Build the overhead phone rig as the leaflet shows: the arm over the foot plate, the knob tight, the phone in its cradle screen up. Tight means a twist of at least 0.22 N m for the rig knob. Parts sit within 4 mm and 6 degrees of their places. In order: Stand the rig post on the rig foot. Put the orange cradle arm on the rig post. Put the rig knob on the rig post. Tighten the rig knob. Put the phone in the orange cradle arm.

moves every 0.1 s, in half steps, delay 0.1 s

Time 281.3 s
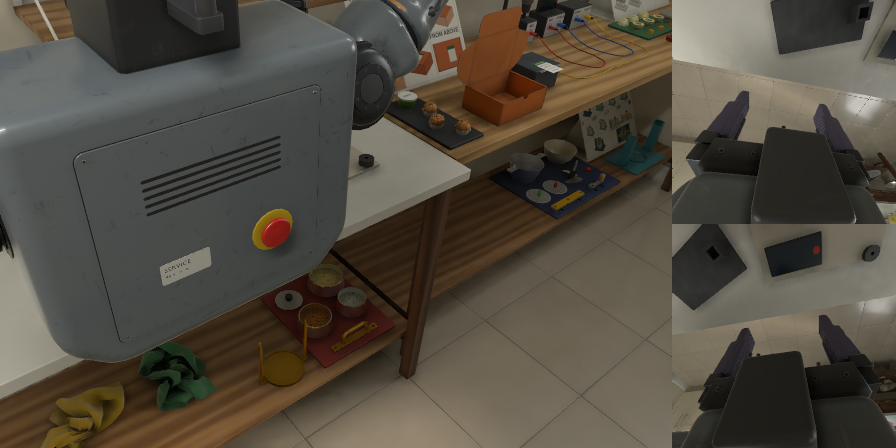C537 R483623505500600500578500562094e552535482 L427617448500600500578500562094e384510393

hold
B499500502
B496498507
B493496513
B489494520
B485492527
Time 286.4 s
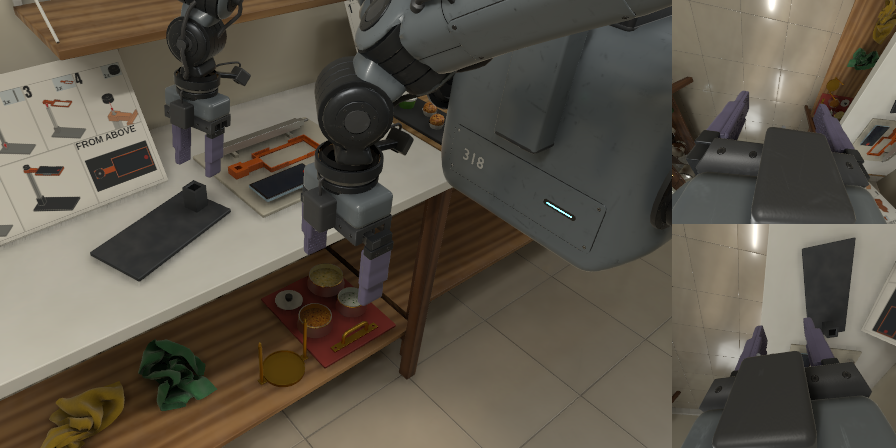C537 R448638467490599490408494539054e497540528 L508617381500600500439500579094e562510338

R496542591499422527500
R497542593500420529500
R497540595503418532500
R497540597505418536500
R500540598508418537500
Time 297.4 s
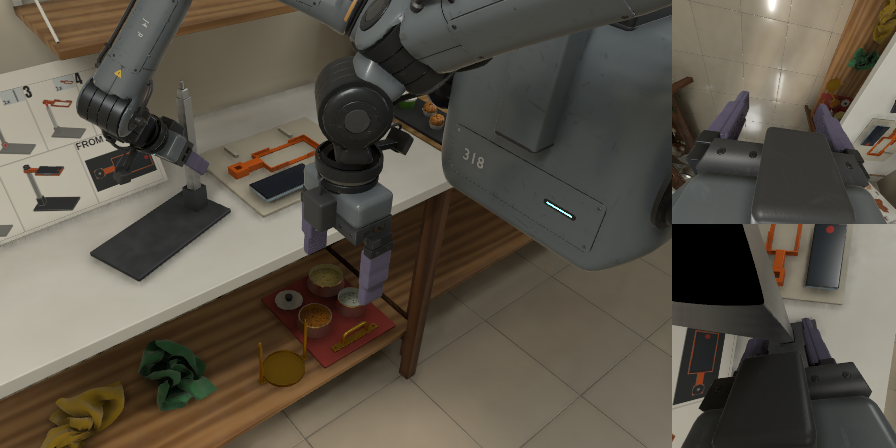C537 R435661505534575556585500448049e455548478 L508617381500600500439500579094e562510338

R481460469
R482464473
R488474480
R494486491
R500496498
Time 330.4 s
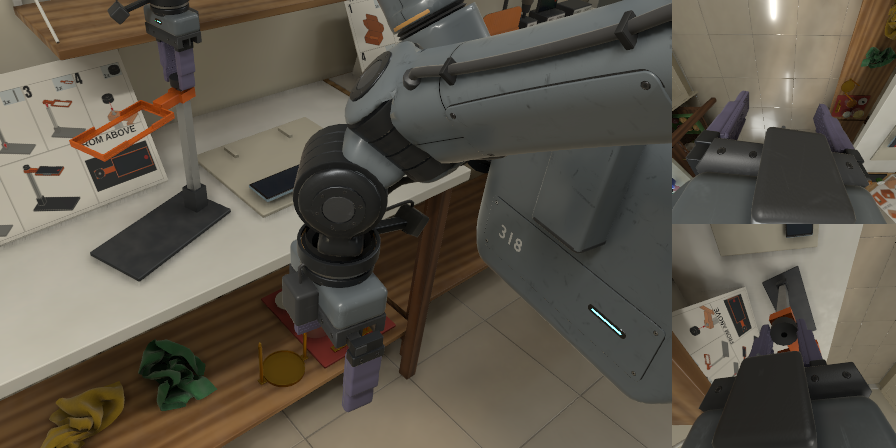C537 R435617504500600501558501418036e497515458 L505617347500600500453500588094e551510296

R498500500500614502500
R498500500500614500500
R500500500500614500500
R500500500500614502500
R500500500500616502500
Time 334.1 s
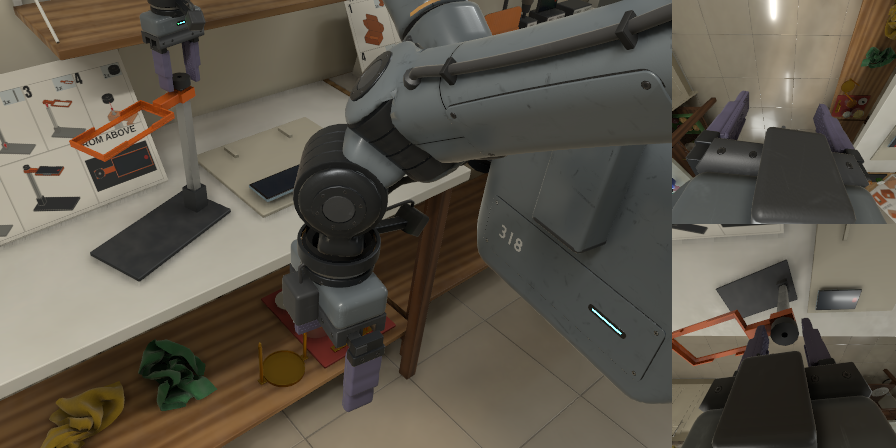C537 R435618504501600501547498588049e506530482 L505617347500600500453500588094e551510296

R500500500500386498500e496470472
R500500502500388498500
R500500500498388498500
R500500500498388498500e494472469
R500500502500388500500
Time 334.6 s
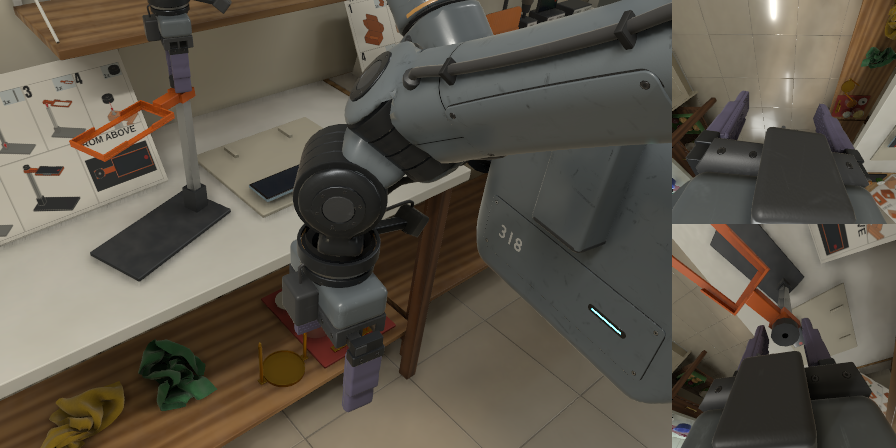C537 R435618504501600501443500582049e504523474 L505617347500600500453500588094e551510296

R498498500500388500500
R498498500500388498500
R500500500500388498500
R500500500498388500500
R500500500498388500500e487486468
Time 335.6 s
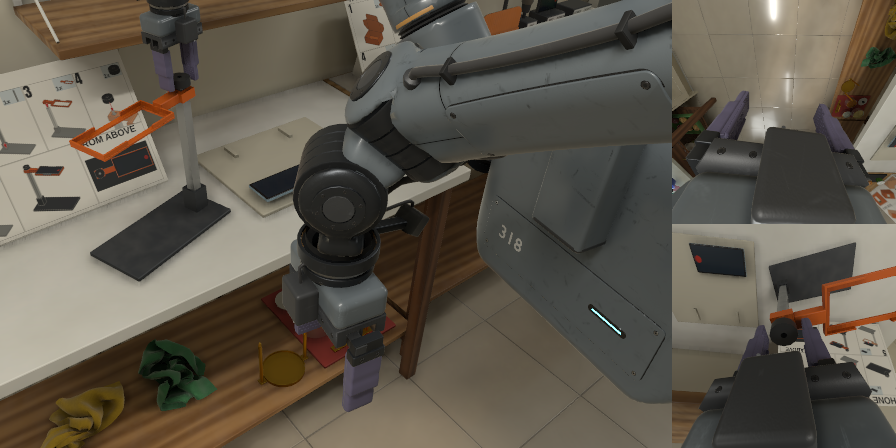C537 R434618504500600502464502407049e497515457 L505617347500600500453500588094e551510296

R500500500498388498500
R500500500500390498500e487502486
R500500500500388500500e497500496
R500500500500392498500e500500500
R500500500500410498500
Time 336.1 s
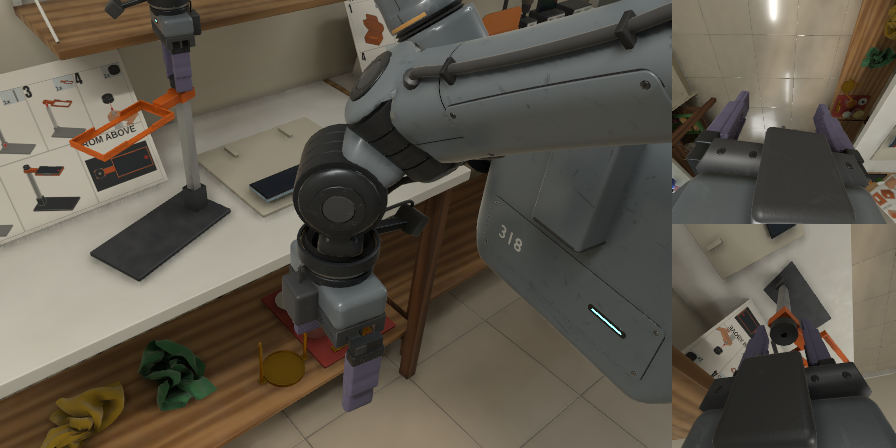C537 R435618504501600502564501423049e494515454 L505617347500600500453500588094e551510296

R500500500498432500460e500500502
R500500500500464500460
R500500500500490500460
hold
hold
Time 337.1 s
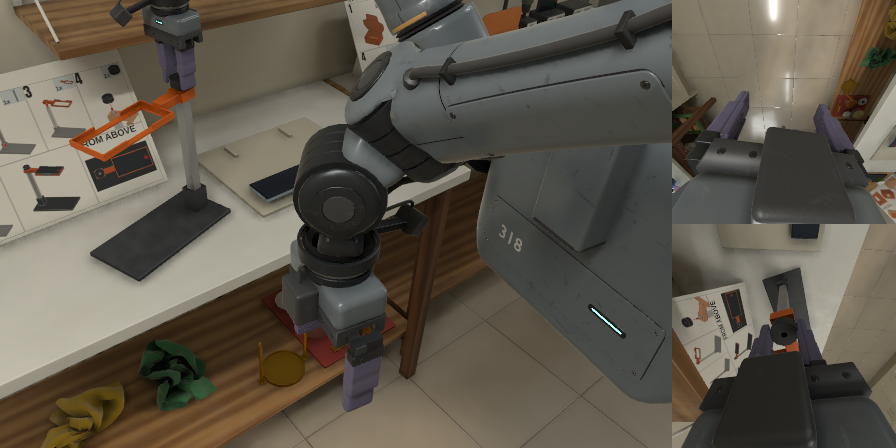C537 R435618504500600501572501431036e495515455 L505617347500600500453500588094e551510296

R500500500500602502500
R500500500500612502500
R500500500500614500500
R500500500500612500500
R500500500500612502500
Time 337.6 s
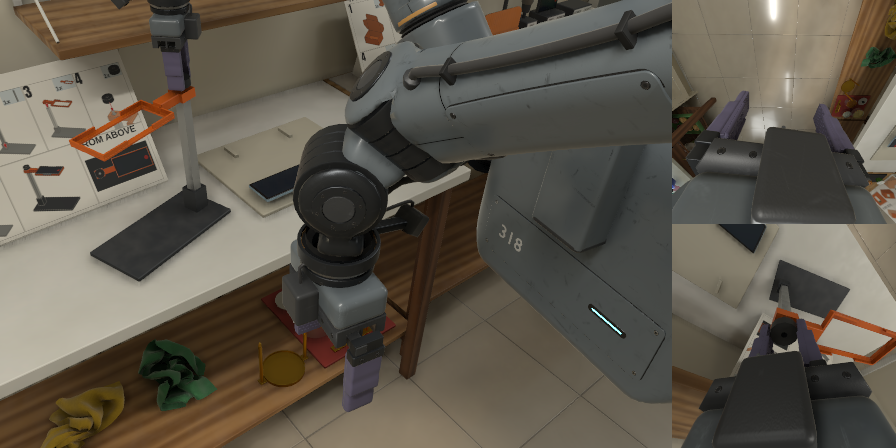C537 R435618504500600501476501403036e500517463 L505617347500600500453500588094e551510296

R500500498500614502500
R500502498500614502500
R500502500500612502500
R500502500500612502500
R498502500500614502500
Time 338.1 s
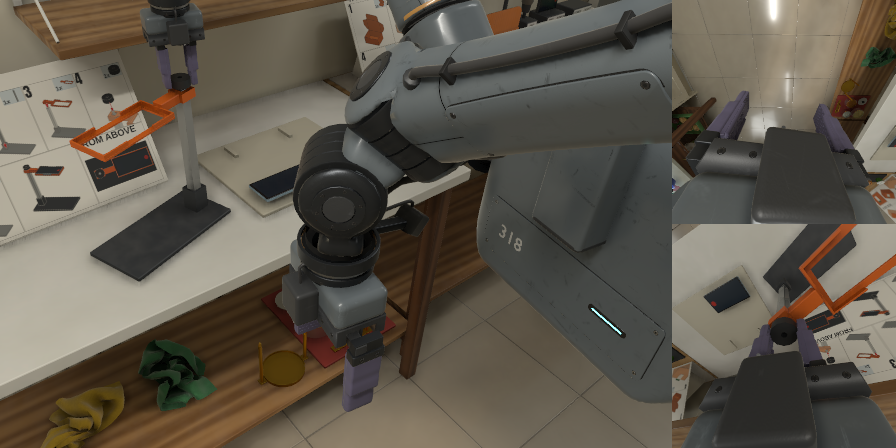C537 R435618504501600502403501476036e504521472 L505617347500600500453500588094e551510296

R498502500500614502500
R500502498500612502500
R500502498500612502500
R500502500500614502500e505526525
R498502500500614502500
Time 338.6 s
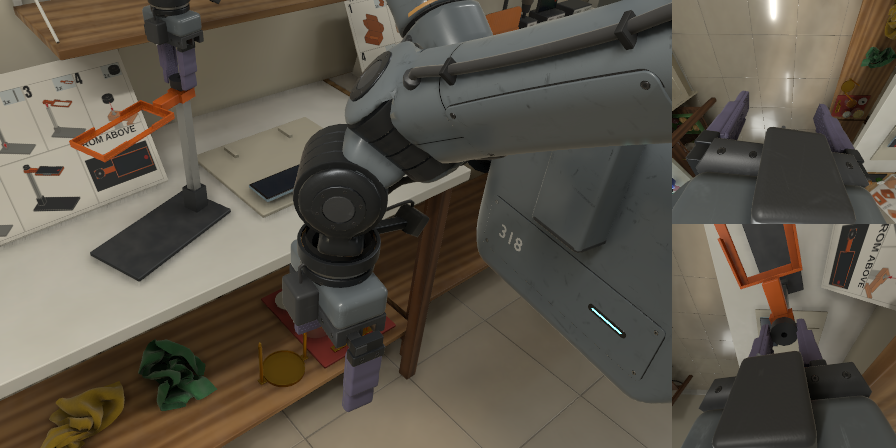C537 R435618504501600501434499575036e506529481 L505617347500600500453500588094e551510296

R498502498500612502500
R498502498500612502500e503516514
R500502500500614502500e501504504
R500502500500614502500e500502502
R500502498502612502500e500504502
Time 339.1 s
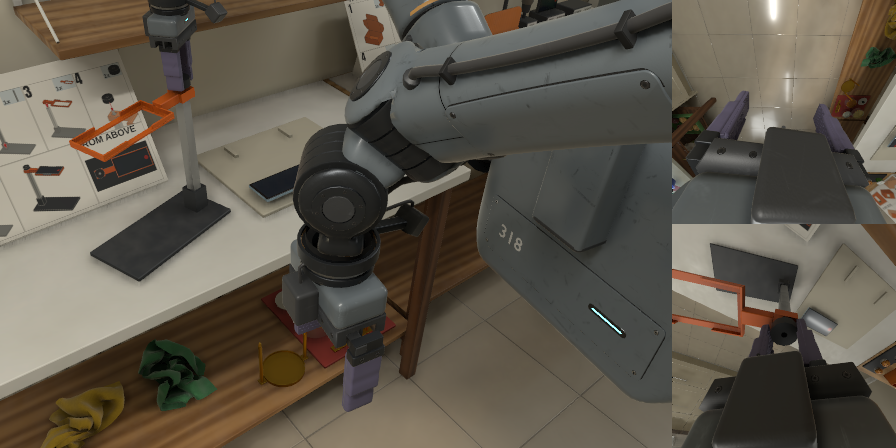C537 R435618504501600501536499593036e506533484 L505617347500600500453500588094e551510296

R500502498502610502500
R500502500500592502500e500516512
R498500500500568500500e498500498
R500500500500538500500
hold
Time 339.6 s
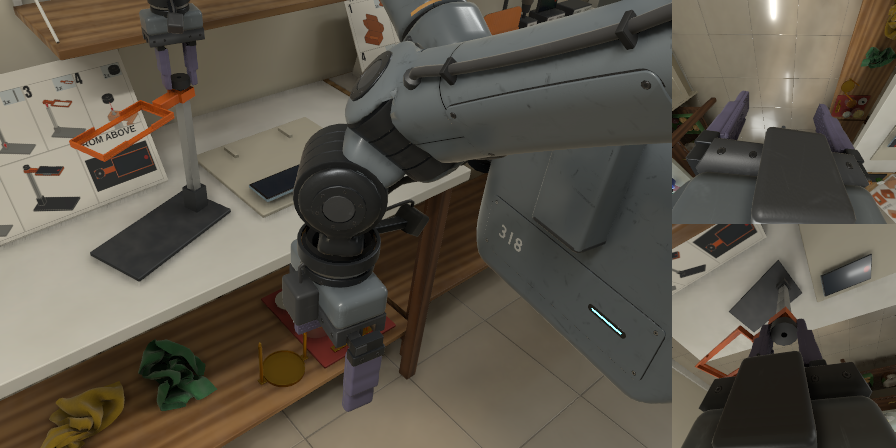C537 R435618504500600501590499544036e506534485 L505617347500600500453500588094e551510296

hold
hold
R500500500500500500513
hold
hold
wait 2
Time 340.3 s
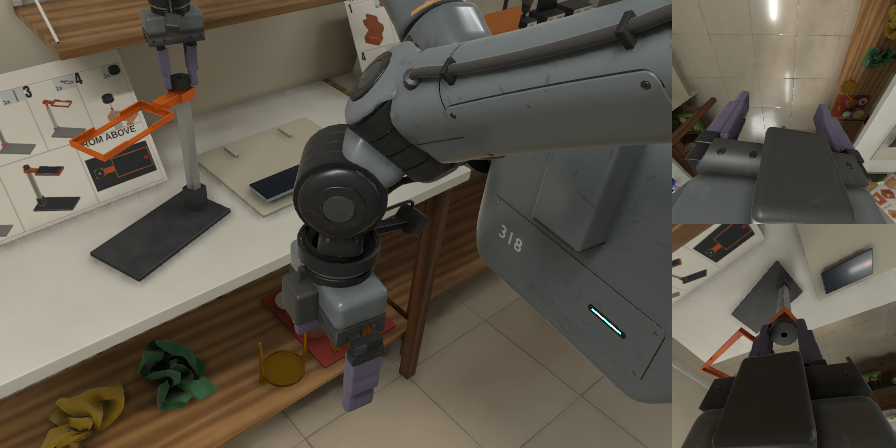C537 R435618504500600501590499544049e506534485 L505617347500600500453500588094e551510296

hold
R500500500500496500500
R500500500500474500500
R500500500500446500500e495480485
R500500500500418498500
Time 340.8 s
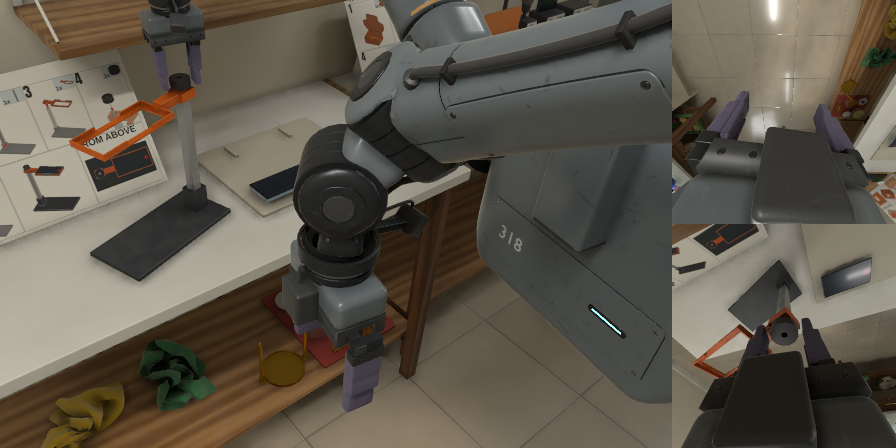C537 R435618504500600501579499562049e506532484 L505617347500600500453500588094e551510296

R500500500500398498500
R500500500500390500500
R500500500500388500500
R500500500500388498500e494470469
R500500502500386498500
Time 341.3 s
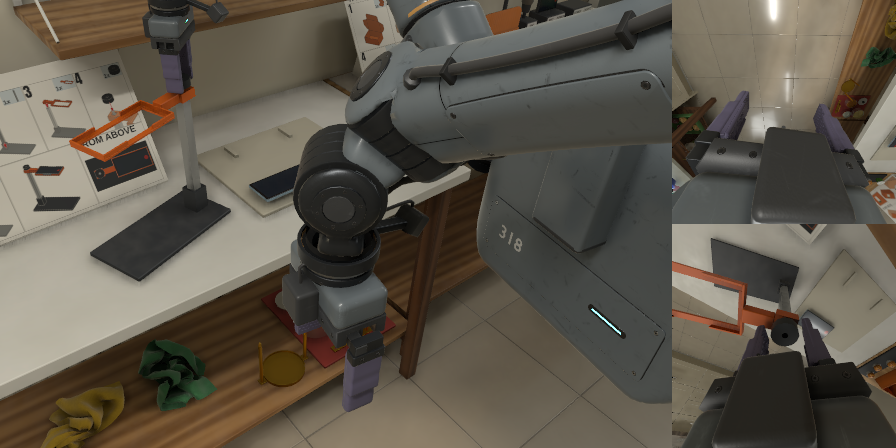C537 R435618504501600502487499599049e505525477 L505617347500600500453500588094e551510296

R500498502498388498500
R500498500498388498500
R500500500500388500500e491476467
R498500500500388500500
R500500500500388500500
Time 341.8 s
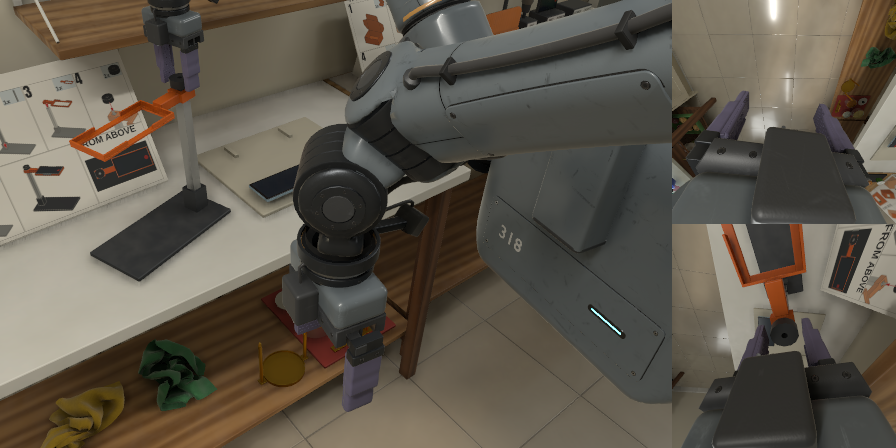C537 R435618504501600501406500535049e502519468 L505617347500600500453500588094e551510296

R500500500500388500500
R500500500500388498500
R498500500500388498500
R498498500498388498500e481492467
R500500500498388498500
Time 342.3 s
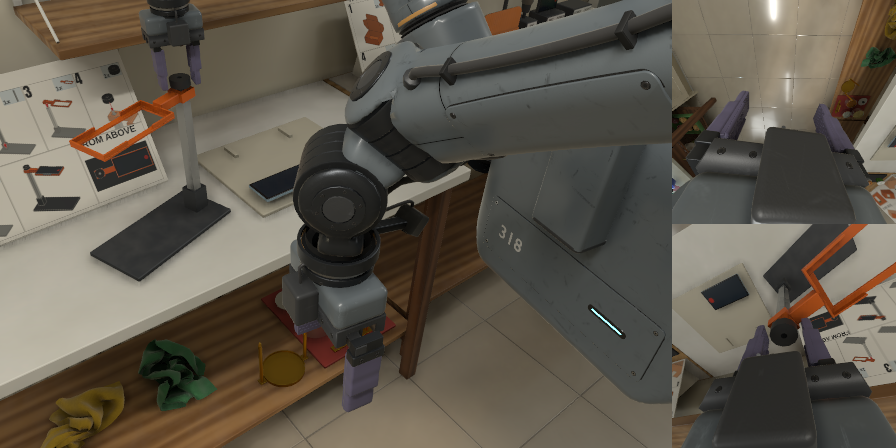C537 R435618504501600501425501433049e498516460 L505617347500600500453500588094e551510296

R500500500500388500500
R500500500500388500500
R500498500498388498500
R500500500498388498500e493502493
R500500500500388500500e502500502
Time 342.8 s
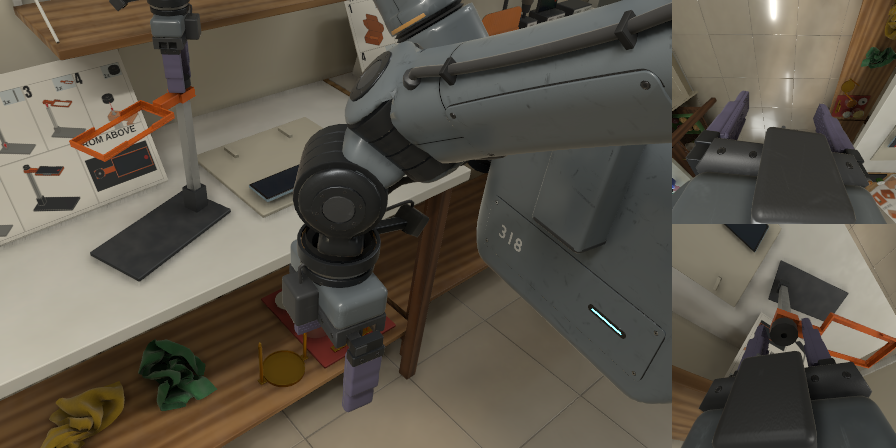C537 R435618504501600501524501403049e494516454 L505617347500600500453500588094e551510296

R500500500500392500500e502500502
R500500500500410498500e500500502
R500500500500434498460
R500500500500464500460
R500500500500488500460
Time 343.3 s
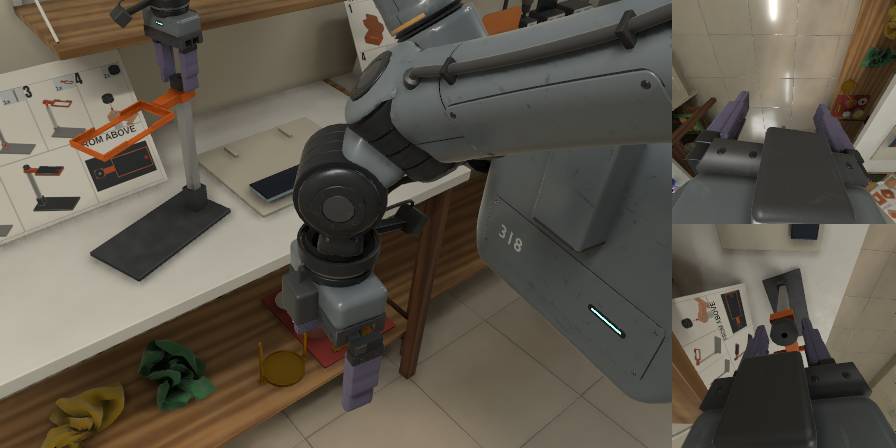C537 R435618504500600502583500444049e493516453 L505617347500600500453500588094e551510296

hold
hold
R500500500500500500463
R500500500500504500500
R500500500500526500500
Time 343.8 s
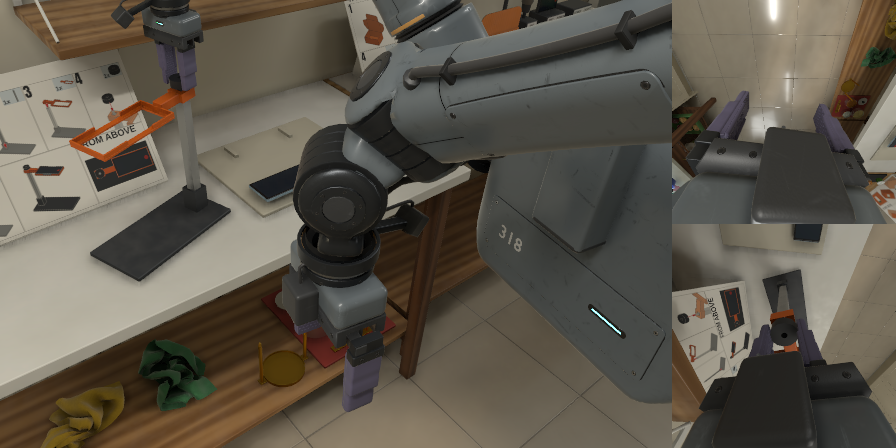C537 R435618504501600501582500443036e493516453 L505617347500600500453500588094e551510296

R500500500500554502500
R500500500500582502500
R498500500500602502500
R498500500500610502500
R500500500500612502500
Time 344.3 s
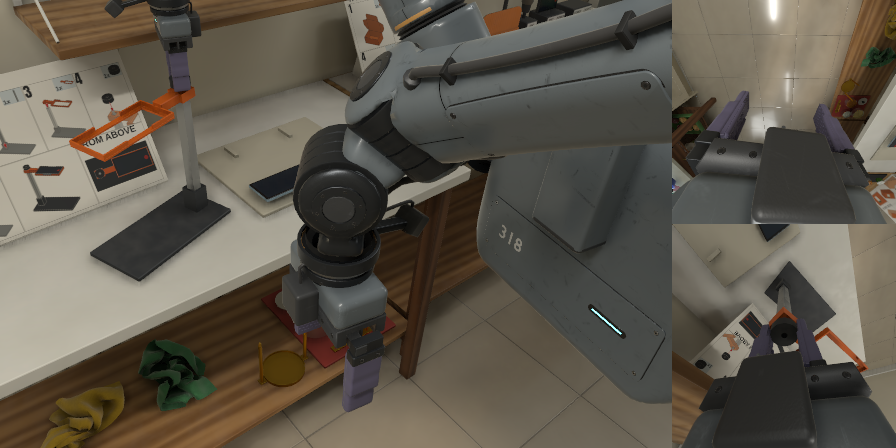C537 R435618504501600501517501401036e498516459 L505617347500600500453500588094e551510296

R500500500500612502500
R500500500500612502500
R498500500500612502500
R498500500500612502500
R500500500500612502500
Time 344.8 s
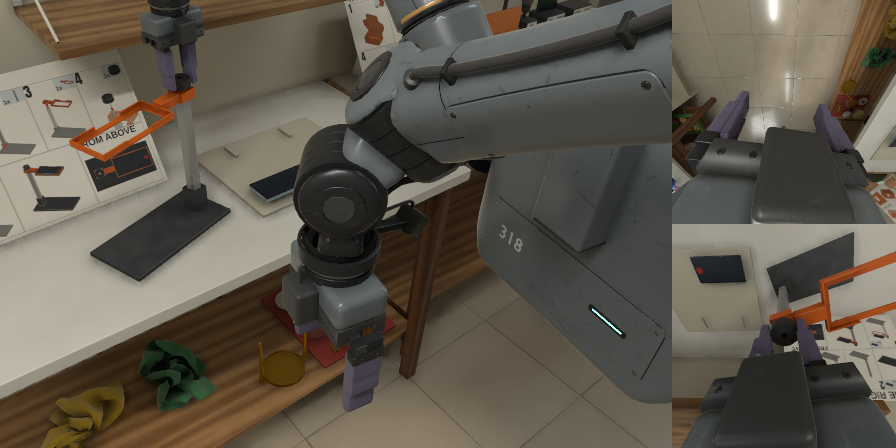C537 R435618504501600501421501439036e502519468 L505617347500600500453500588094e551510296

R500500500500612502500
R500500500500612502500
R500500500502612502500
R500500500502612502500
R498500500500612502500
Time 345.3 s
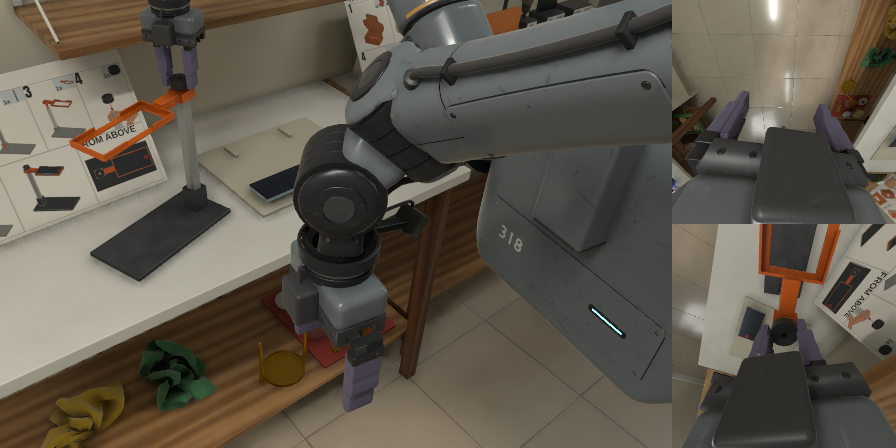C537 R435618504500600501409500541036e505525477 L505617347500600500453500588094e551510296

R498500500500612502500
R500500500500612502500
R500500500500612502500e502524520
R500500500500612502500
R500500500500612500500e500512508
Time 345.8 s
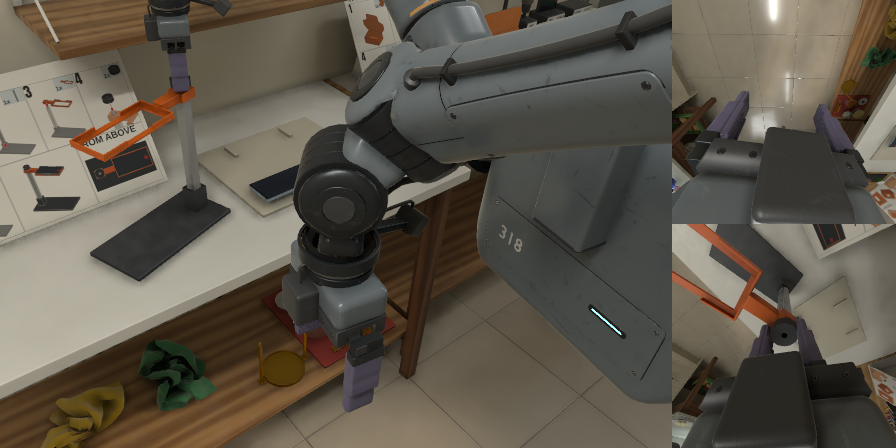C537 R435618504500600501493499600036e507533484 L505617347500600500453500588094e551510296

R498500500500612500500e497498496
R500500498500612500500e497496496
R500500498502608502500e501506504
R500500500500590502500
R500500500500568500500
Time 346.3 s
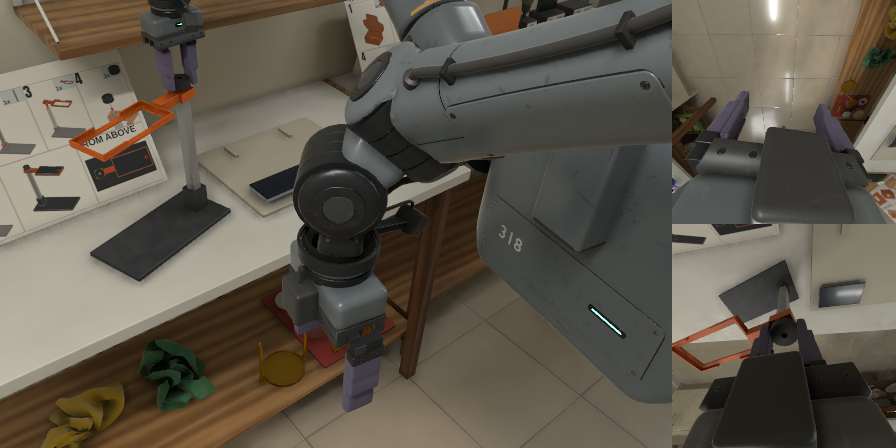C537 R435618504500600501581499559036e506535485 L505617347500600500453500588094e551510296

R500500500500536500500
R500500500500512500500
hold
hold
R500500500500500500513
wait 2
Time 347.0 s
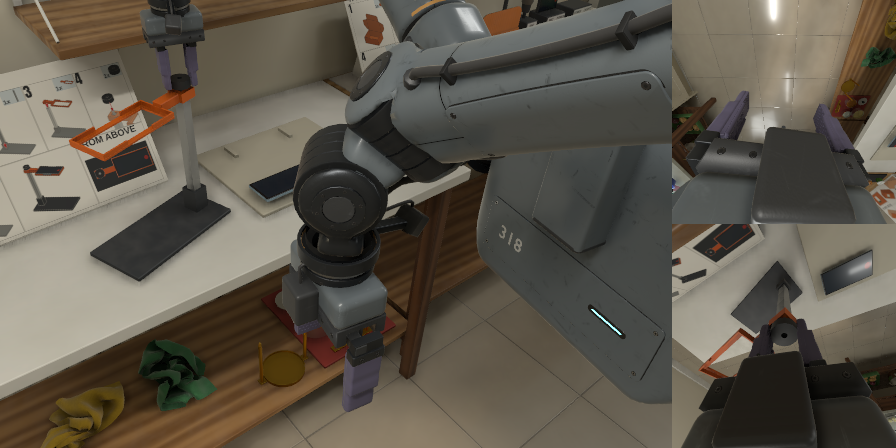C537 R435618504500600501589499545036e506536486 L505617347500600500453500588094e551510296

hold
hold
hold
R500500500500494500500
R500500500500474500500
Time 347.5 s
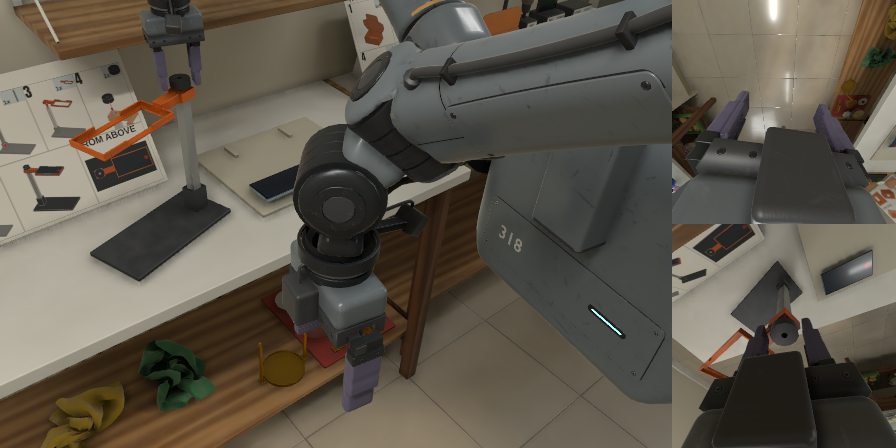C537 R435618504500600501589499546049e506536486 L505617347500600500453500588094e551510296

R500500500500450498500e500482488
R500500500500420498500
R500500500500396498500
R500500500498386500500e499470476
R500500500498384500500
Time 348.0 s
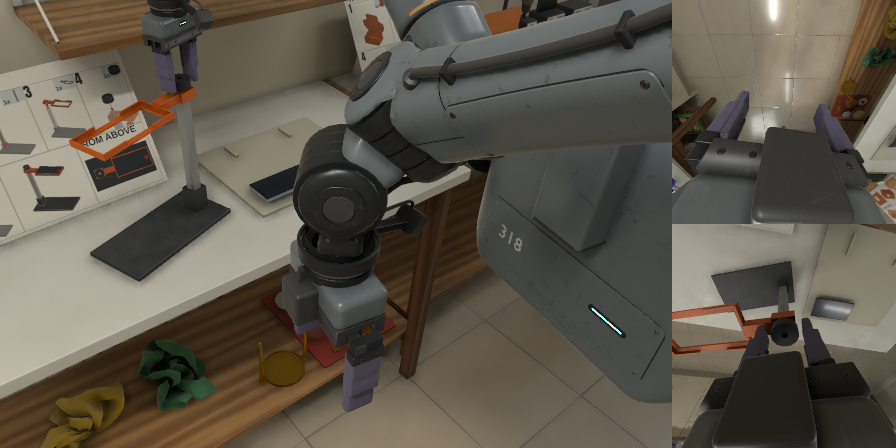C537 R435618504500600501528499596049e506530481 L505617347500600500453500588094e551510296

R500500500500386498500
R500500500500386498500
R500500500500386500500
R500498502500386500500e494470469
R500500502500386498500
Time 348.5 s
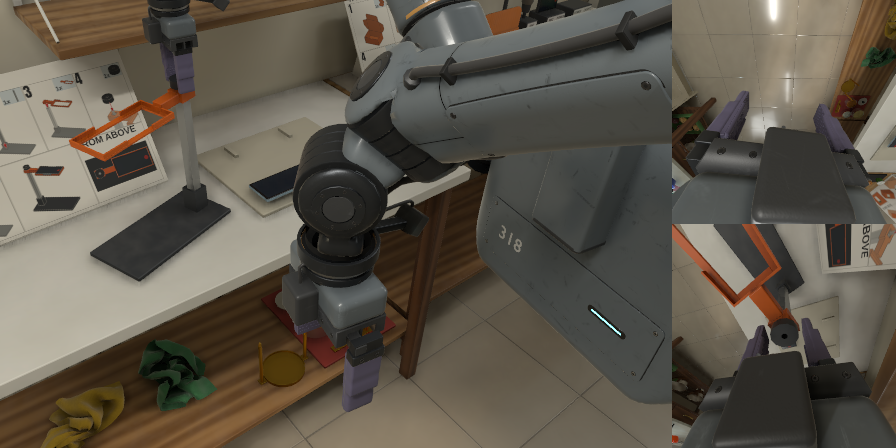C537 R435618504500600501427499568049e504522473 L505617347500600500453500588094e551510296

R498500500500384498500
R500500500498386498500
R500498500498386500500
R500500500500386500500
R500500500500386500500e484486462
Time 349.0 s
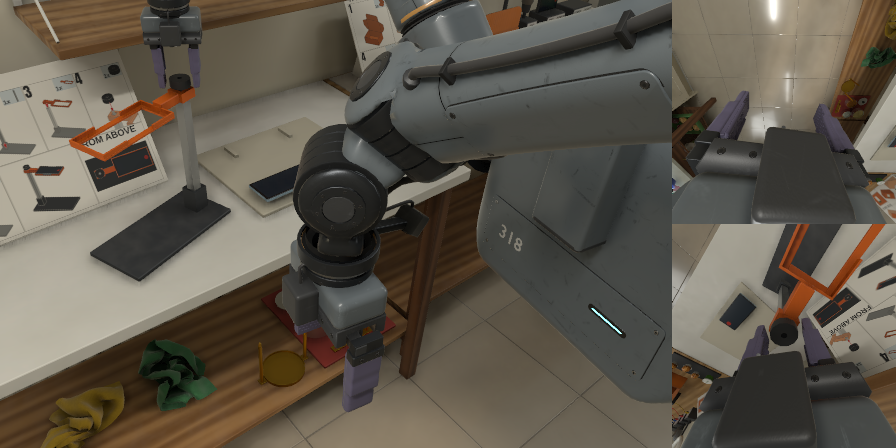C537 R435618504501600501406501465049e501517465 L505617347500600500453500588094e551510296

R500500500500386498500
R500500500500384498500
R498500500498384500500
R500500500498386500500
R500500500500386498500
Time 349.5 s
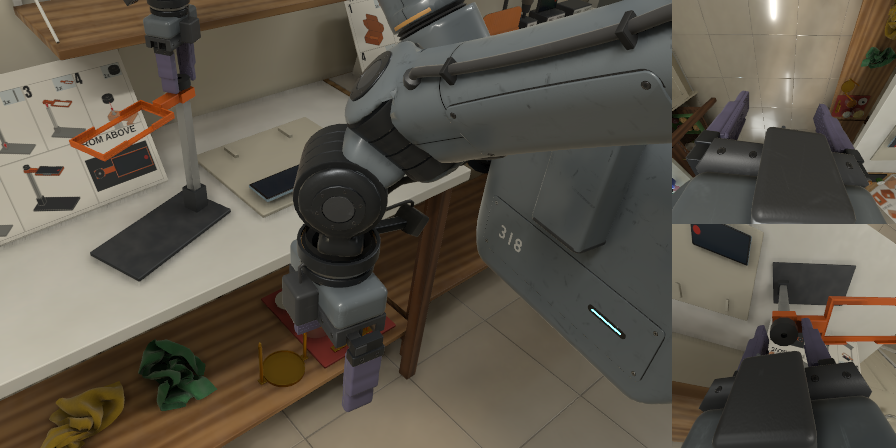C537 R435618504500600501489501401049e495516456 L505617347500600500453500588094e551510296

R500498500500386498500e486500480
R500498500498386498500e497500495
R500500500498386500500e502500502
R500502500500386500500e502500502
R500500500500388498500e500498500
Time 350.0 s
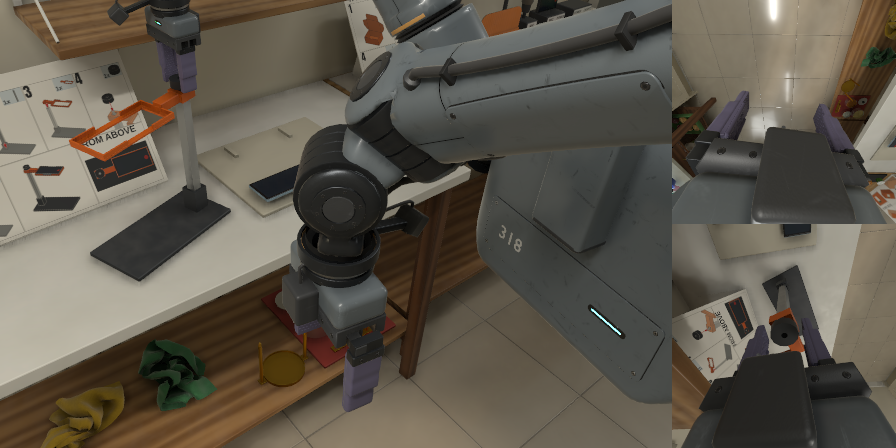C537 R435618504500600501584501445049e494516454 L505617347500600500453500588094e551510296

R500498500500408498500e500500500
R500500500500434500460
R502500500500466500460e500500502
R500500500500490500460
hold
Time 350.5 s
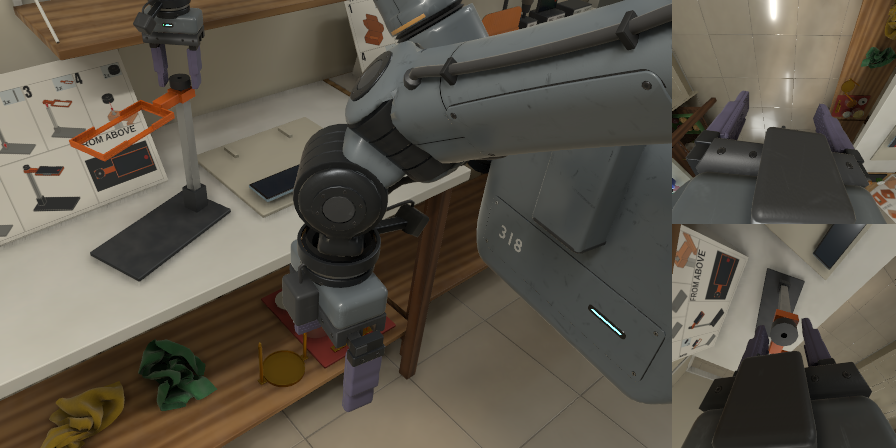C537 R435618504500600501600500495039e494516454 L505617347500600500453500588094e551510296

R500500500500500500461
hold
R500500500500504500500
R500500500500528500500
R500500500500554500500
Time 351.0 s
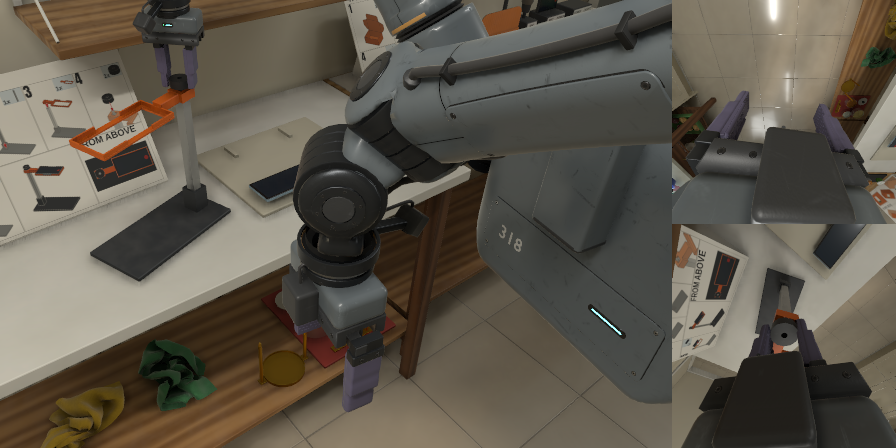C537 R435618504500600501599500486036e494516454 L505617347500600500453500588094e551510296

R500500500500580500500
R500500500500600500500
R500500500500608502500
R500502498500608502500
R500502500500608502500
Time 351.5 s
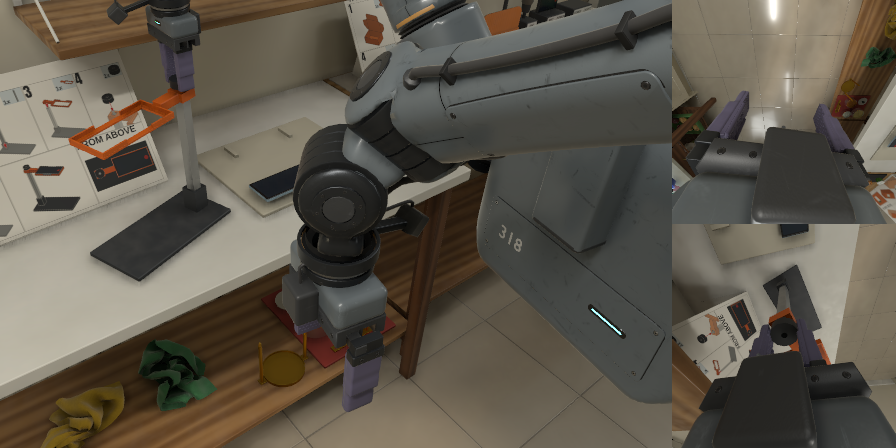C537 R435618504500600502548501413036e499516461 L505617347500600500453500588094e551510296

R500502500500606502500
R500502500500606502500
R500502500500608502500
R500502500500608502500
R498502500500608502500
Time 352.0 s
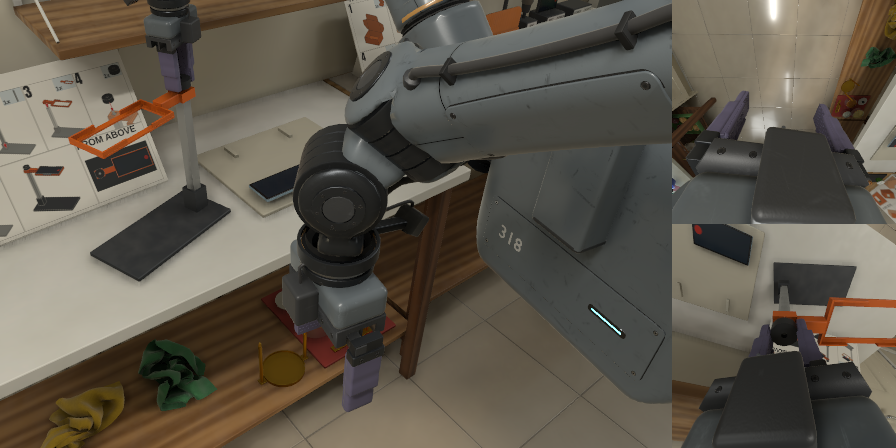C537 R435618504501600502450502414036e503520470 L505617347500600500453500588094e551510296

R498502500500608502500
R500502500500608502500
R500502500500606502500
R500502500500608502500
R500502500500608502500
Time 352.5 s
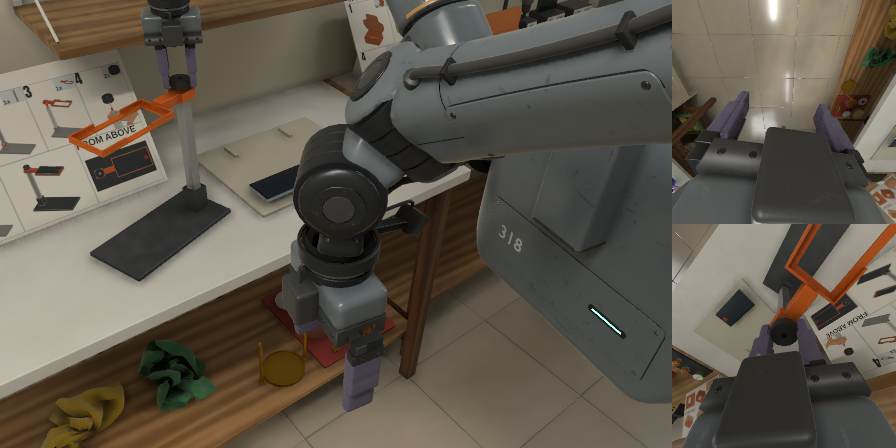C537 R435618504501600501400501500036e505526478 L505617347500600500453500588094e551510296

R498502500500608502500
R498502500502608502500e504524522
R500502500502608502500
R500502500502608502500e503518514
R500502500502604502500e501508506
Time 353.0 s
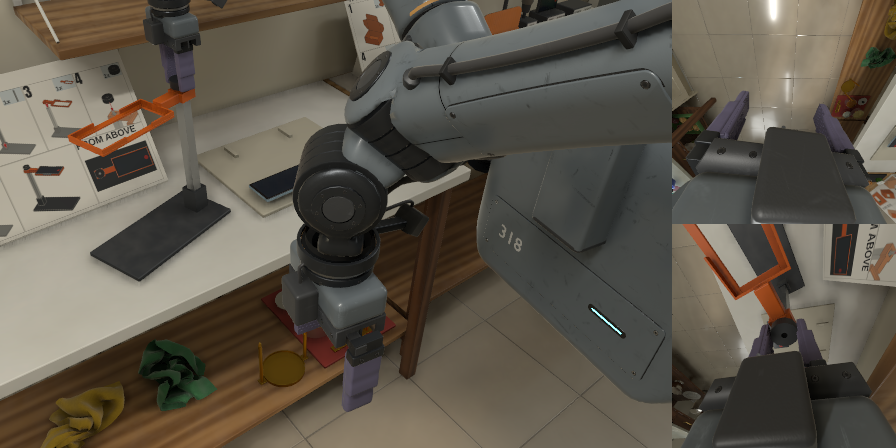C537 R435618504501600501449499586036e506533484 L505617347500600500453500588094e551510296

R500502500500588502500e500498500
R500502500502570500500
R500502500502540500500
hold
hold
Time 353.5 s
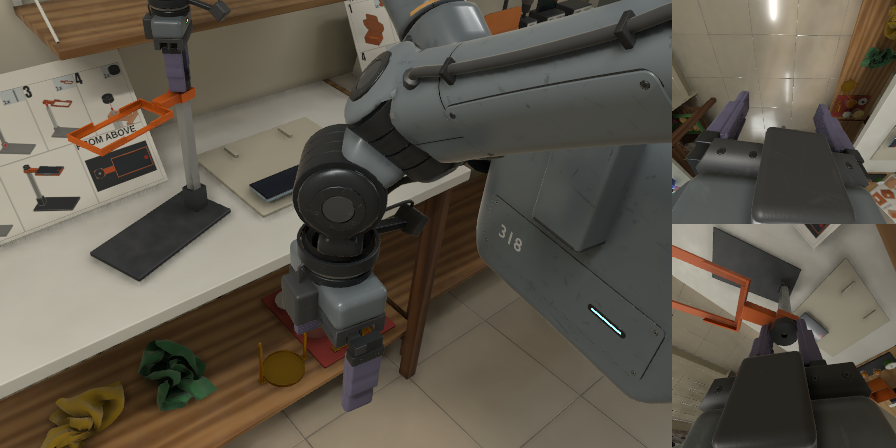C537 R435618504500600501498499600036e506534485 L505617347500600500453500588094e551510296

hold
R500502500502536500500e499494494
R500502500502572500500e499496496
R500502500502588500500e500498498
R500502500502594500500e498506502
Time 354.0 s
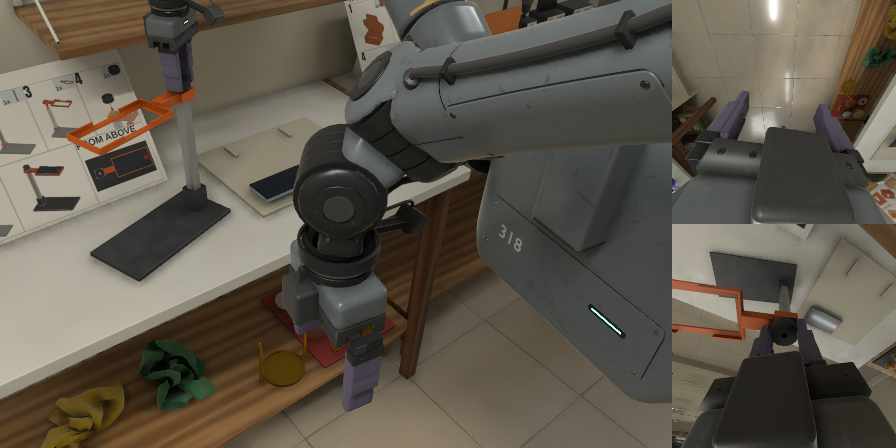C537 R435618504500600501539499592036e506533484 L505617347500600500453500588094e551510296

R500502498502594500500e498504500
R500500498500584500500
R499500496500552500500
hold
R498500498500504500500
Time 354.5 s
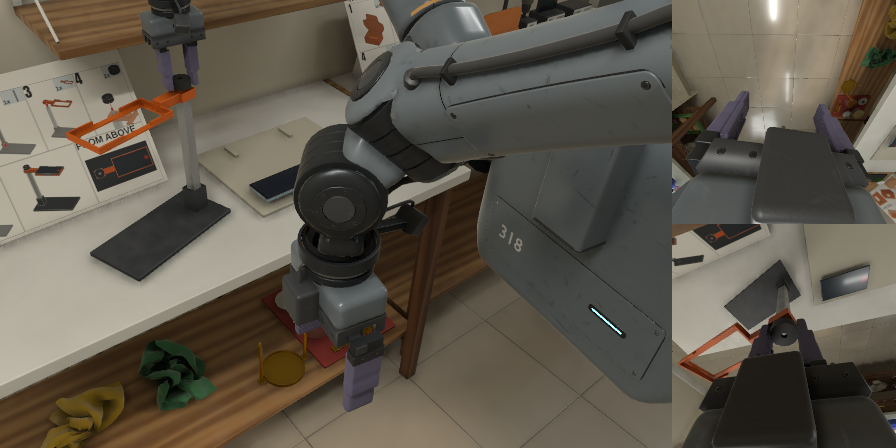C537 R435618504501600501583499556036e506535485 L505617347500600500453500588094e551510296

hold
R500500498500502500513
hold
hold
hold
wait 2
